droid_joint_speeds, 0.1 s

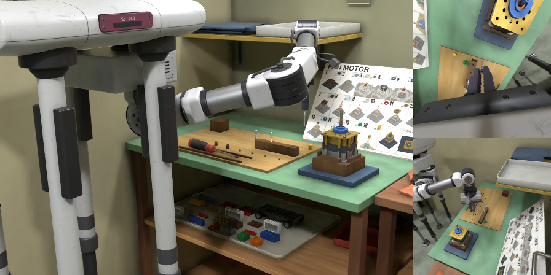R joints 73 103 -74 97 -75 104 -91, 699 -192 964, 0 0 -100, -87 -49 0, 8. Torso joints 520. Base. Camera -696 -983 1309, 73 62 -27, 64 -77 -2

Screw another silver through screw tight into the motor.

[0.24, 0.39, -0.17, -0.45, 0.24, -0.15, -2.48, 1.00, -0.011, 0.000, 0.000, 0.00]
